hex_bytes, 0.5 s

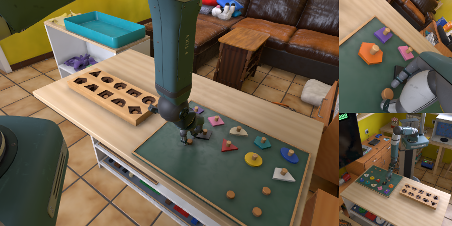R 94 530 501, 0 100 0, 71 0 70, 16, tips 15 25 125, 15 69 126, 6 44 75. Base. Camera 559, 3 64 77, 100 -5 0

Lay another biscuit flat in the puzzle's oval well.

7FF805839800800800F2E8028187F68027CF7F88008007EC800800800
